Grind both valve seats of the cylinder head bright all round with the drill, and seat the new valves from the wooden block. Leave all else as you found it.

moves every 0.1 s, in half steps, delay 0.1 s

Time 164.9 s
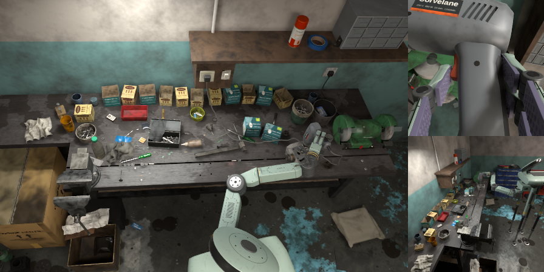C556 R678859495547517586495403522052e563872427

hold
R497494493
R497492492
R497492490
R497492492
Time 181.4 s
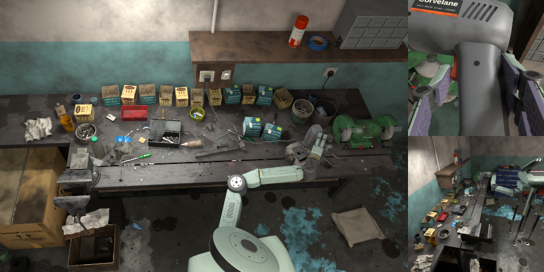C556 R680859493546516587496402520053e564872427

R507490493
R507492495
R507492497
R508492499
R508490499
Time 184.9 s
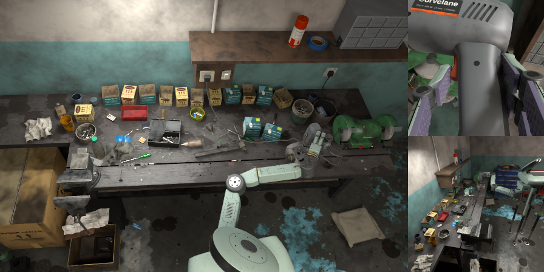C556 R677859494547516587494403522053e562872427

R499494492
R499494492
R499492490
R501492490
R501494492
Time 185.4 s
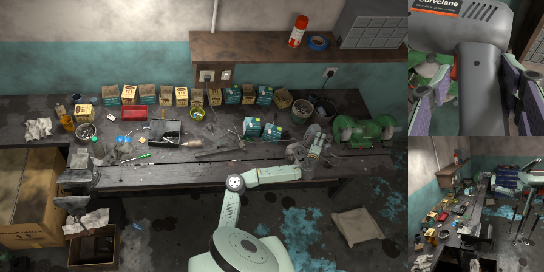C556 R678859493547515587494402520053e562872427

R503494492
R503494492
R505494493
R505494493
R505494493
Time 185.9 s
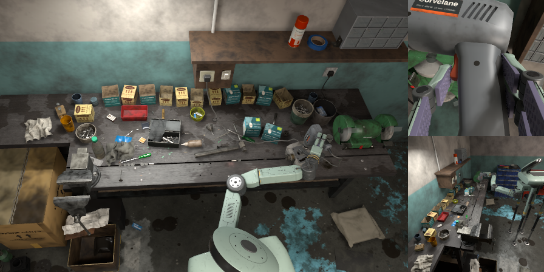C556 R679859493547515587495402520053e563872427

R507492493
R507492495
R507492495
R507492495
R507492497
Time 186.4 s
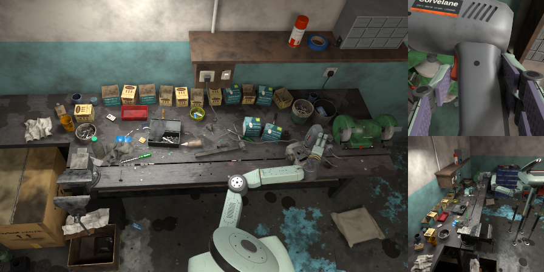C556 R680859493546516587496402520052e565872427

R507492497
R507492497
R508490497
R506492499
R506490501
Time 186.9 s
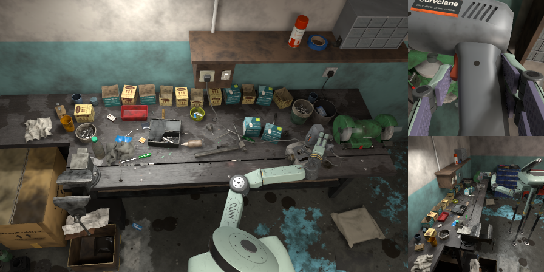C556 R682859493546517587497402520052e567872426

R504492503
R504490503
R502492502
R502490502e498496502
R500490502
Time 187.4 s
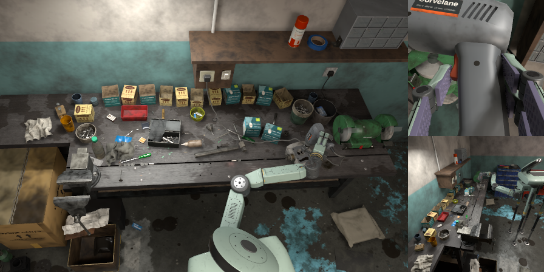C556 R682859495546518587498402522052e568871426

R500490502
R500494502
hold
hold
hold
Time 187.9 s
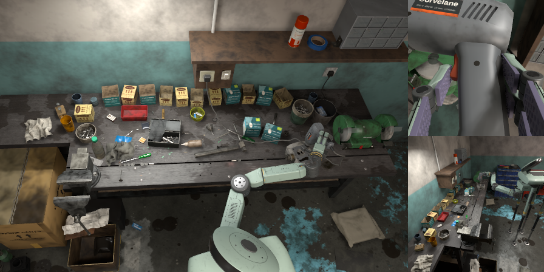C556 R682859496546519587498403522053e568870426

hold
hold
hold
hold
R500490500
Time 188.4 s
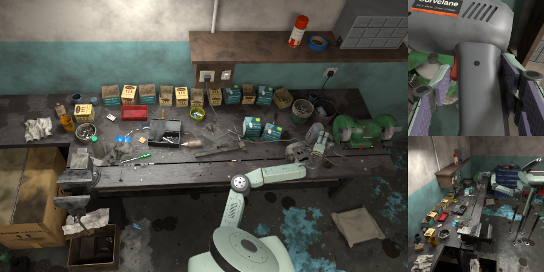C556 R682859496546519587498402522052e568870426

R498490502
R495490503
R495490503
R495492503
R493490503
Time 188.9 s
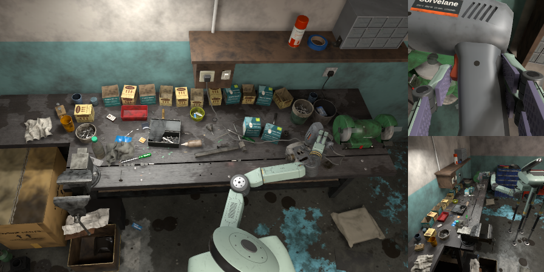C556 R681859496546519587497403523052e567870426

R492492503
R492490501
R494492499
R494490499
R492492499
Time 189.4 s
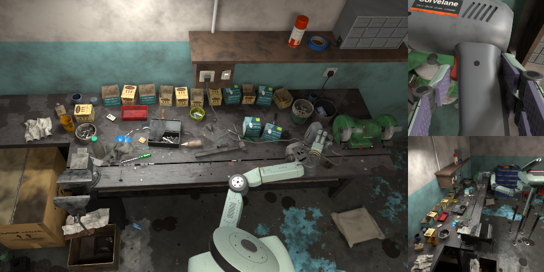C556 R680859497547518586496403523052e565871427

R490492499
R490492497
R492490497
R492492497
R493492495
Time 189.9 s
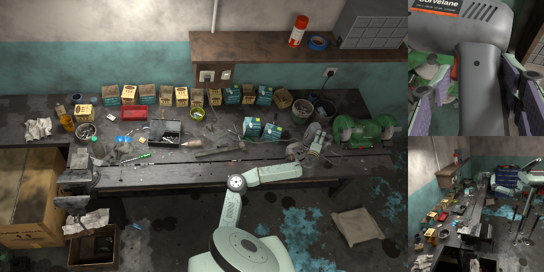C556 R678858496547518586495403523052e563871427

R495494493
R495494493
R495492493
R495492493
R497492492
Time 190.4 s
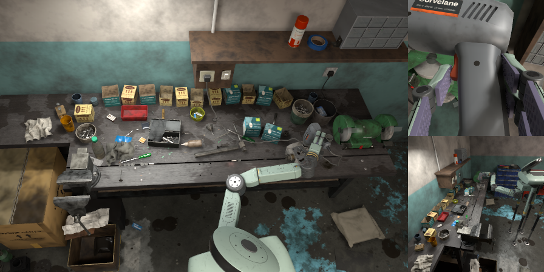C556 R677859495547517586494403522052e562872427

R497494492
R497494492
R499494492
R501494492
R501494490
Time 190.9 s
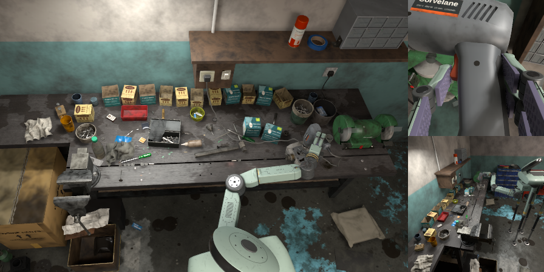C556 R677859493547516587494402521052e562873428

R501494490
R501494490
R503494492
R505494493
R505494493
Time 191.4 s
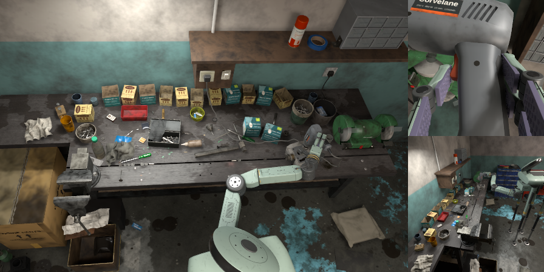C556 R679859492547515587495402520052e563873427

R507492493
R507492495
R507492495
R507492495
R507490495
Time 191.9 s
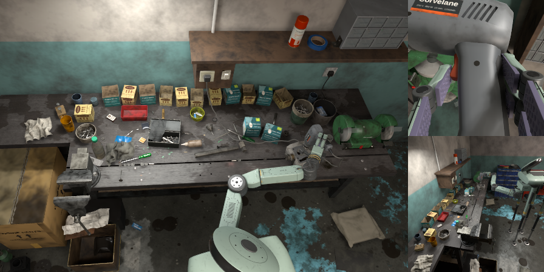C556 R680859493546516587496402520052e565872427

R507490495
R507490497
R507490497
R506490499e508488497
R506490499e502492498
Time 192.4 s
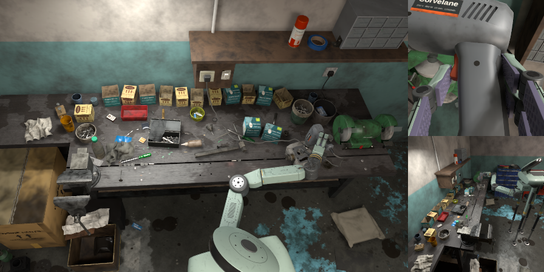C556 R681859493546517587497402520052e566871426

R506490501
R504490501
R504494501
R502494502
R501490504
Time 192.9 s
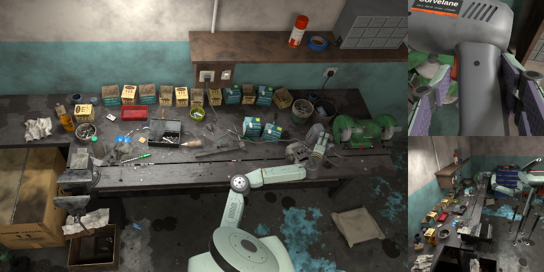C556 R682859494546518587498402521052e568870426

R499488504
R499490504
R497492504
R497490504
R495490503
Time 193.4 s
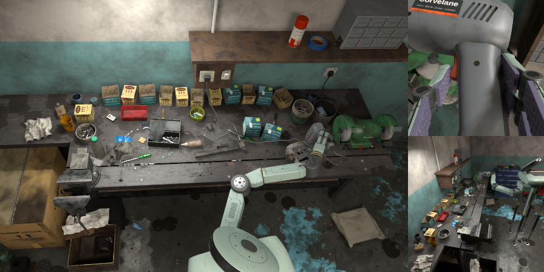C556 R682859496546519587497403522052e568870426

R495490503
R493492503
R493490503
R493490503
R493490503
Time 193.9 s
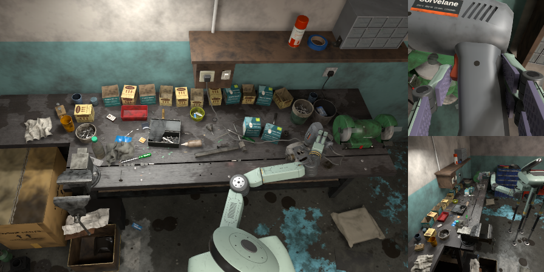C556 R680858497546519587497403523052e566870426

R492492501
R492492499
R492492499
R492492499
R492492499
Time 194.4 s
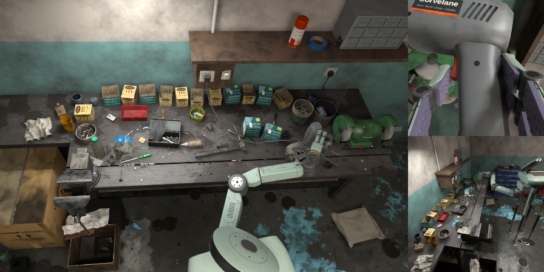C556 R679859496547519586496403523052e564871427

R492492497
R493492495
R493492495
R495492495
R497496493
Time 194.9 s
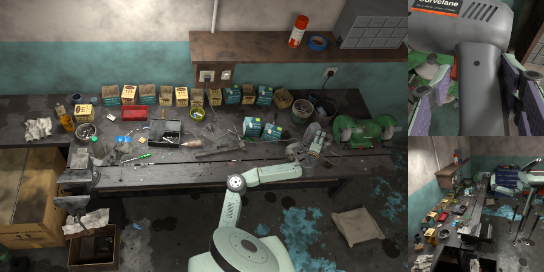C556 R678859496547518586495403523052e563872427

R497500493
R497502492
R497500493
hold
R499492494
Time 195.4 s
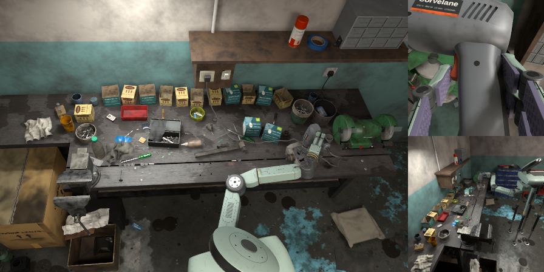C556 R678861495547517586494403522052e562873428

hold
hold
hold
hold
hold
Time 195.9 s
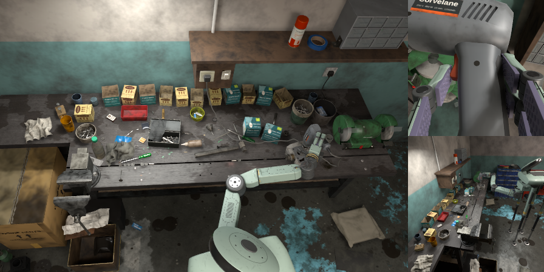C556 R678860494547516587494403522052e562873428

hold
hold
hold
hold
R497492495
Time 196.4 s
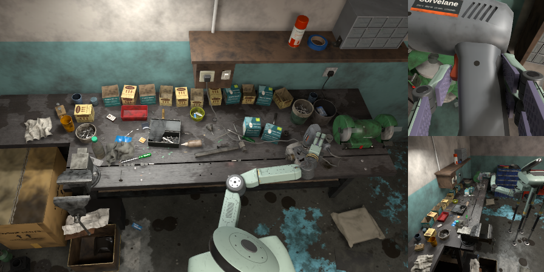C556 R678860494547516587494403522052e562873428

hold
hold
hold
hold
hold
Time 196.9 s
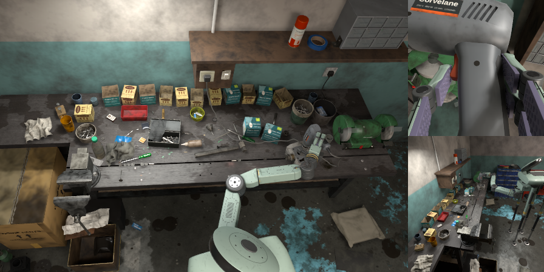C556 R678861494547516587494402521052e562873428

hold
R497486493
R497482490
R498482488
R500488488
